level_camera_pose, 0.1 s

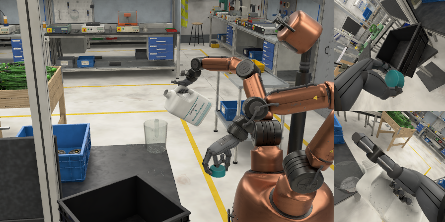R 77 606 1970, -17 94 -29, -47 18 86, 16, tips 103 4 28, 17 34 60, 5 30 58, -14 27 54. L 153 540 1015, 1 100 0, 96 -1 29, 40, tips 13 -12 104, 20 -64 105, 5 -65 105, -8 -36 47. Camera 897, 0 33 94, 100 0 0
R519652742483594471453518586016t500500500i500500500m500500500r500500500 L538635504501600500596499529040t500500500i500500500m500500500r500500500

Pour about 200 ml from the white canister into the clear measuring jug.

R518649742488596474451517585018i500501500m500503498r499502492 L538635503501600500596499529025t503467490i498518496m499517495
